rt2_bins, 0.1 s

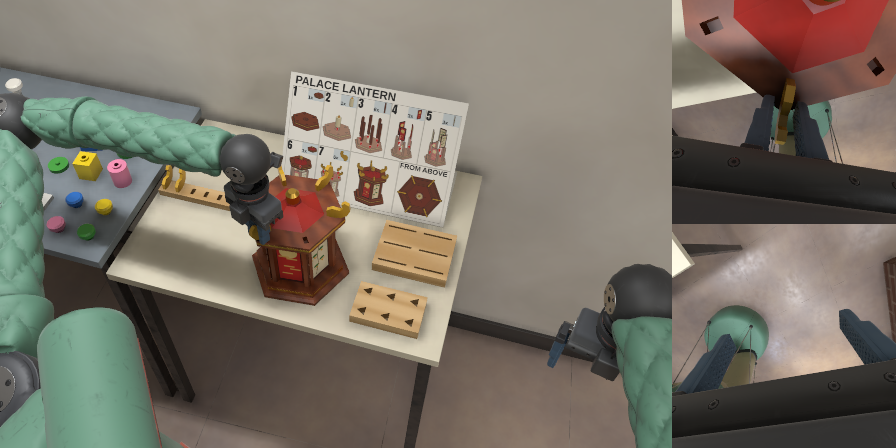R 510 -537 340, 0 0 -100, 0 -100 0, 110. L 568 113 215, 0 0 -100, -21 -98 0, 22. Base. Camera -48 -439 1236, 54 33 -78, 50 -87 -2

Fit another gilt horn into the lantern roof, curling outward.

0 128 128 128 128 128 128 0 128 129 139 128 127 130 205 128 128 128
